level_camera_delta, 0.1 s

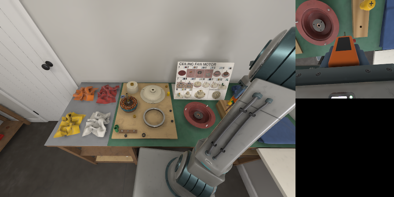R 502 438 383, 0 100 0, 100 0 -4, 42. Base. Camera 717, 0 77 64, 100 0 0

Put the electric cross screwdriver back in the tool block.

R546503502500500500490 B500500500
